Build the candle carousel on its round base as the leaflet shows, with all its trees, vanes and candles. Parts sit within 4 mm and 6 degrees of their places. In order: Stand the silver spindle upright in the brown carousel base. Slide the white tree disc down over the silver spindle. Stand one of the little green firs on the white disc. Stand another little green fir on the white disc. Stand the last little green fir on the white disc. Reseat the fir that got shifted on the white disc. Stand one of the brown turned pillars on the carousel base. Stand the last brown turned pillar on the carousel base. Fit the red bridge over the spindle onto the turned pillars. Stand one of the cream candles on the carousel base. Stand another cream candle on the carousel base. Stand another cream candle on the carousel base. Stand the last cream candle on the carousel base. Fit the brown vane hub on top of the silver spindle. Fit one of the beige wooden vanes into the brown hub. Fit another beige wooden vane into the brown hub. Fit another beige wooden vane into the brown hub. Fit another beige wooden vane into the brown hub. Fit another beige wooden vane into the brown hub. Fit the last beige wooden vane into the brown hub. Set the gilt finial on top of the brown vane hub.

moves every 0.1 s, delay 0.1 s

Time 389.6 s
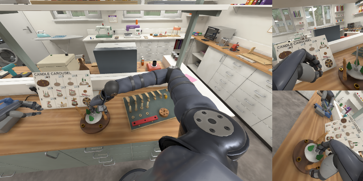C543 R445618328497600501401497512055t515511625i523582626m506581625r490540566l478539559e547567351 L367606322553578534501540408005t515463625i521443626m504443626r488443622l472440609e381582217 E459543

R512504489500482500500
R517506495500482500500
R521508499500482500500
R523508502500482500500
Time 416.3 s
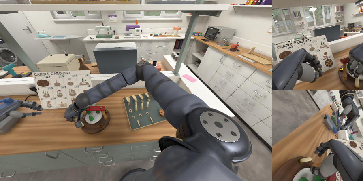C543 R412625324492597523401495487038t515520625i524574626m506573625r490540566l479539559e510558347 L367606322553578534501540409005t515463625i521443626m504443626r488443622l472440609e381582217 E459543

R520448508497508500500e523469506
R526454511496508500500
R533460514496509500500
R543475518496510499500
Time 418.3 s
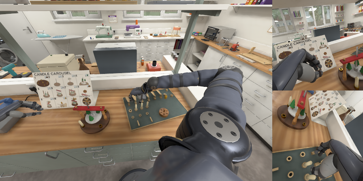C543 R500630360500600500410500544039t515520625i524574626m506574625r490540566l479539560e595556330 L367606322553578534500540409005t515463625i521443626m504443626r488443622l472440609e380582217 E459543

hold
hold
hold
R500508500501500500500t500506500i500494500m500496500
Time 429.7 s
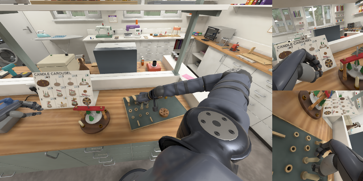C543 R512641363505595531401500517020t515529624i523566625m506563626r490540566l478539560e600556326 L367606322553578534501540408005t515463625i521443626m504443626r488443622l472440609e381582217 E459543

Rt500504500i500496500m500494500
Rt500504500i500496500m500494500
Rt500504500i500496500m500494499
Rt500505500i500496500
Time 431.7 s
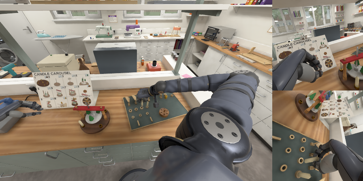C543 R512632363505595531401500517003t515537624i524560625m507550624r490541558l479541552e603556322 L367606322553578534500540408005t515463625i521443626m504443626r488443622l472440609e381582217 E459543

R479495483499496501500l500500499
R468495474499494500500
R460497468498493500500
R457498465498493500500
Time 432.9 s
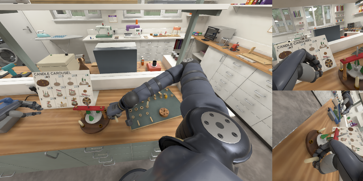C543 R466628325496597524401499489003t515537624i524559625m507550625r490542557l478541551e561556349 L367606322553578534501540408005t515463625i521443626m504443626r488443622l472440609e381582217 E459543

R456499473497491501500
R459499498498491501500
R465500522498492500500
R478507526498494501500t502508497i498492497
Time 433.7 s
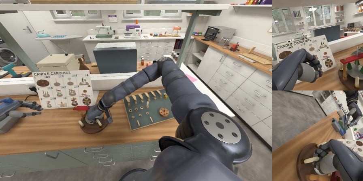C543 R440632323492598517404497471003t515537624i524559625m507550625r490543556l478541551e535555352 L367606322553578534501540408005t515463625i521443626m504443626r488443622l472440609e381582217 E459543

Rr500500501
R500501500i498494498m500500501l501500501
R500503501500500501500
R499504500500499503500
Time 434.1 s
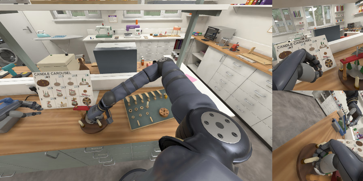C543 R440632323491598518404497471003t515536624i524559626m507550625r490543557l478541551e536556352 L367606322553578534501540408005t515463625i521443626m504443626r488443622l472440609e381582217 E459543

R498504500
R499505500
R500506500
R500506500
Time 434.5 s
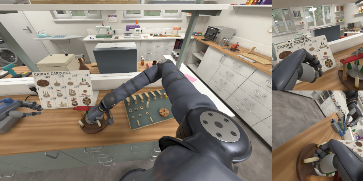C543 R439634323489598517405494470003t516536624i524559626m507550626r490543557l479541552e536558352 L367606322553578534501540408005t515463625i521443626m504443626r488443622l472440609e381582217 E459543

R500500500t502508498i499493498
R501499500r500500499
Rm500500499l500500499
Ri498492497
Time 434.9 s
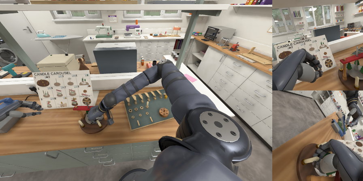C543 R439634323489598517405494470003t515537624i524560626m507551626r490543557l479541552e536558352 L367606322553578534501540409005t515463625i521443626m504443626r488443622l472440609e381582217 E459543

hold
hold
R500495500499500500500t502506498i499493498
R500491501498501500500
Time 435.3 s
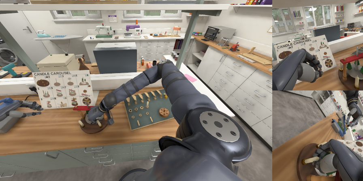C543 R440634323489598518405494470003t515537624i524559625m507551625r490543557l478541551e536558352 L367606322553578534500540408005t515463625i521443626m504443626r488443622l472440609e381582217 E459543

R500493501l500500501
R500498500499500499500
hold
hold
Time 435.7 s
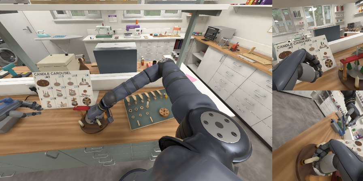C543 R440632324489598515404494471003t515536624i524559626m507551625r490543557l478541552e536556352 L367606322553578534500540408005t515463625i521443626m504443626r488443622l472440609e381582217 E459543

hold
R500502500
R500504500499500500500
R500506500
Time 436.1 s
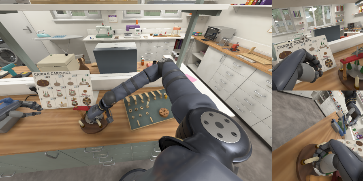C543 R439633324490598515404494471003t515536624i524559626m507551625r490543557l478541552e536557352 L367606322553578534501540408005t515463625i521443626m504443626r488443622l472440609e381582217 E459543

R500506500
R500506499
R500505499
R500505500
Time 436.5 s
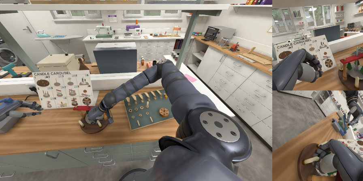C543 R439635323490598514404494471003t515536624i524559626m507551625r490543557l478541552e536558352 L367606322553578534501540408005t515463625i521443626m504443626r488443622l472440609e381582217 E459543

R500505500
R500506500
R500505500
hold
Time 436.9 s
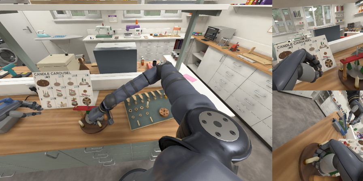C543 R439638324490598514404494471003t515536624i524559626m507551625r490543557l478541552e536560352 L367606322553578534501540408005t515463625i521443626m504443626r488443622l472440609e381582217 E459543

hold
R501500500500499500500t502505498i499494498
R501500500500498500500t501502499i499498499
Rt500499500i500501500m500501500
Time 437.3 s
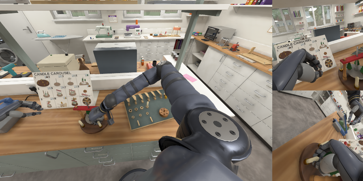C543 R440638323489598514405494470004t516536624i524559626m507551625r490543557l478541552e536560352 L367606322553578534501540408005t515463625i521443626m504443626r488443622l472440609e381582217 E459543

Rt500498500i500502500m500502500
R500500500t500497500i500503500m500504500
Rt500496500i500504500m500505500
Rt500493500i500507500m500514500r500498503l501498502
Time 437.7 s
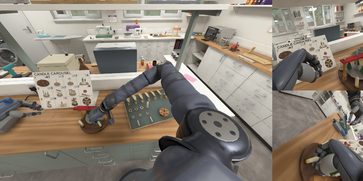C543 R440638324489598514405494469009t515534624i524562626m507553625r490543557l478541552e535560352 L367606322553578534501540408005t515463625i521443626m504443626r488443622l472440609e381582217 E459543

Ri500504499r500498504l501498503
Ri500501499r500497504l501499505
R500498499t500497500i500501500m500505500r500499506l500500504
R502489496t500492500i500507500m500508500l500500503
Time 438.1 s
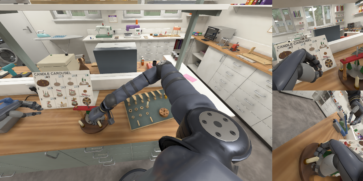C543 R440638324489598514405494469024t515528624i524567625m507566625r490540561l479539556e535560352 L367606322553578534501540408005t515463625i521443626m504443626r488443622l472440609e381582217 E459543

R505479491499501500500
R512473480497504500500r500500502l500500502
R521473473496508499500e516495500
R533481486495510499500e531495499
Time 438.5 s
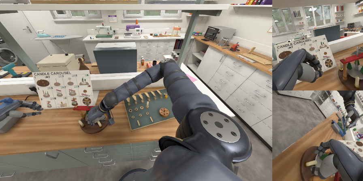C543 R443629317490599512404493473038t515520624i524573625m507573625r490540566l478539559e539557352 L367606322553578534501540408005t515463625i521443626m504443626r488443622l472440609e381582217 E459543

R541490506494509499500
R545498521494509499500
R544501529495508499500
R543503531495508499500
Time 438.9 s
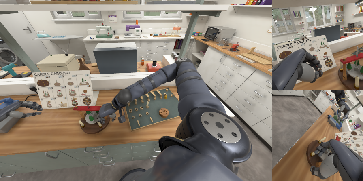C543 R461625321492600505401493488038t515520624i524574625m507574625r490540566l478539559e557556350 L367606322553578534501540408005t515463625i521443626m504443626r488443622l472440609e381582217 E459543

R542503531495508499500
R542503531495508499500
R542503532496508499500
R543503532496507498500
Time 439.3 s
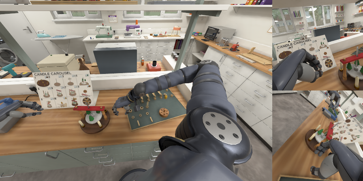C543 R479627334494600499400494500038t515520624i524574625m507574625r490540566l478539559e580555342 L367606322553577535501540409005t515463625i521443626m504443626r488443622l472440609e381582217 E459543

R543503532495507498500
R542502532495508499500
R542503531496508499500
R543503531496508499500
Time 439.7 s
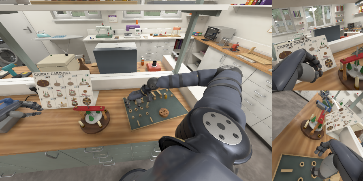C543 R498628348495600493401496513038t515520624i524574625m507574625r490540566l478539559e595555331 L367606322553578534501540409005t515463625i521443626m504443626r488443622l472440609e381582217 E459543

R543503531495508499500e517503481
R542503532495507499500e513504484
R539503530496507499500e509504488
R530506523497506499500e505503492
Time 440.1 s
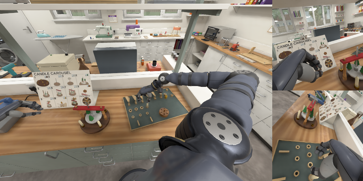C543 R516628362495599486403498524038t515520624i524574625m507574625r490540566l478539559e603556322 L367605322553578534501540409005t515463625i521443626m504443626r488443622l472440609e381582217 E459543

R520508514498504499500
R509505507
R503502502
hold
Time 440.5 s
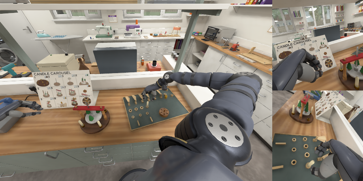C543 R524631367494599484404499529038t515520624i524574625m507574625r490540566l478539559e605557320 L367605322553578534500540408005t515463625i521443626m504443626r488443622l472440609e381582217 E459543

hold
R500509500t500504500i500497500m500497500
R500517500t500505500i500496500m500496500
R500520501499500499500m500496500
R500518500t500504500i500496500m500496500
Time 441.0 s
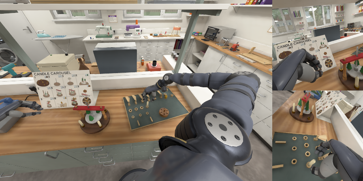C543 R524635367495599484404500529033t515523624i524571625m507571625r490540566l478539559e604556322 L367605322553578534501540409005t515463625i521443626m504443626r488443622l472440609e381582217 E459543

R499513500t500503500m500496500
R500509500t500503500i500496500m500496500
Rt500503500i500497500m500496500
R500501500t500503500i500496500m500496500
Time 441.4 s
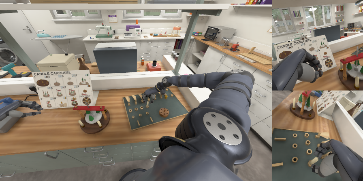C543 R524641367496598483404501529025t515527624i524567625m507566625r490540566l478539559e601556324 L367605322553578534501540408005t515463625i521443626m504443626r488443622l472440609e381582217 E459543

Rt500503500i500496500m500496500
Rt500504500m500496500
Ri500496500m500496500
Rt499504500i500496500m500496500
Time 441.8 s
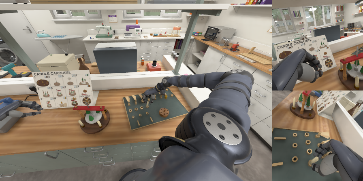C543 R524641367496598483404501529016t516530624i524562625m507561625r490540566l478539559e601556325 L367605322553578534501540408005t515463625i521443626m504443626r488443622l472440609e381582217 E459543

Rt499504500m500496500
Rt500504500i499496500m500496500
Rt500504500i499496500m500495500
Rt500501500i500499500m499500500
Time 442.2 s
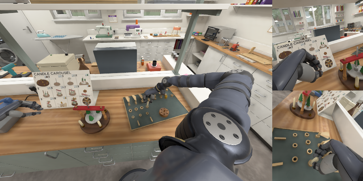C543 R524641367496598483404501529008t515534624i524559625m507557625r490540566l478539559e601556325 L367605322553578534501540408005t515463625i521443626m504443626r488443622l472440609e381582217 E459543

R500498500t501505498i500499499m499499499r500500499
R500495500t501510497i499498499m500497498r500500497l501500498
R500489500t501510497i499496499m500496498
R500484499t500506498i499497499r500500497l501500497
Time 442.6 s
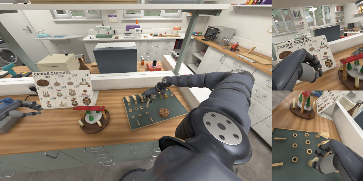C543 R524640367496598483404501529007t515535624i524558625m506556625r490540565l479539559e602556324 L367605322553578534501540408005t515463625i521443626m504443626r488443622l472440609e381582217 E459543

R500481499i499496499r500500497
R500481500r500500497l500500498
R500488500r500500497l500500498
R500496500
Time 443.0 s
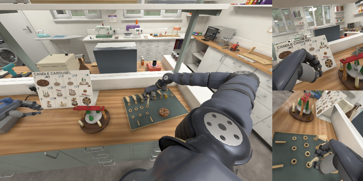C543 R524632367496598483404501529006t515536624i524558625m506556625r490540561l479539556e604556322 L367605322553578534500540409005t515463625i521443626m504443626r488443622l472440609e381582217 E459543

Rm500497499r500501498l500501498
hold
R498499499
R489497497r499501499l500501499
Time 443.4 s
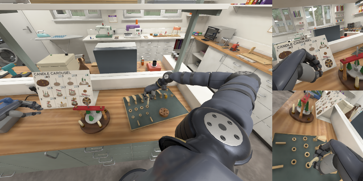C543 R524631367496598483404501529006t515535624i523558625m506556625r491540559l479540553e604556321 L367605322553578534501540408005t515463625i521443626m504443626r488443622l472440609e381582217 E459543

R477496496
R464497494501501501500
R454497492501502501500r500501499
R450497491
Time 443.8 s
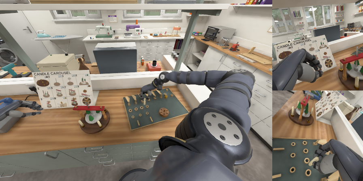C543 R514630366495599484404500529006t515535624i523558625m506556625r490541558l478541553e600556325 L367605322553578534500540408005t515463625i521443626m504443626r488443622l472440609e380582217 E459543

R449497491500502500500e471495527
R450498491500503501500e468493527
R450498492e465492526
R450498492501502501500t500507498l500500499e462493524 Le499499500
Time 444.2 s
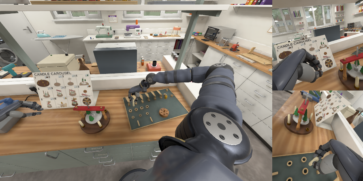C543 R493630362494599484405499532006t515535624i523558625m506556625r490542557l478541553e588555336 L367606322553578534501540408005t515463625i521443626m504443626r488443622l472440609e381582217 E459543

R450498492501502501500r500501499e460494522
R450497491501502501500
R450497491501503501500
R451498491m500496498
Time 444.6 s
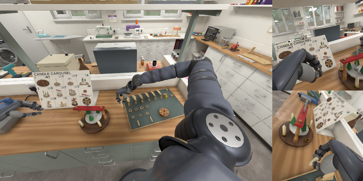C543 R471629358492599485406498534006t515536624i523558625m506556625r490543557l478541552e570552346 L367606322553578535501540409005t515463625i521443626m504443626r488443622l472440609e381581217 E459543

R451498492500502500500i499496498
R451499492500502501500t500508498e454499509
R455501492501502501500
R469507495501502501500i500496499l500501499
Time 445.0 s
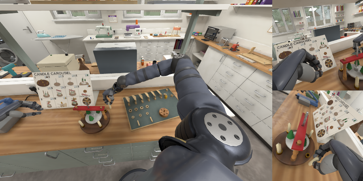C543 R449628354491599485407498537006t515535624i523558625m506556625r490543556l478541552e550551352 L367606322553578534501540408005t515463625i521443626m504443626r488443622l472440609e380581217 E459543

R485512497
R497510499
hold
hold
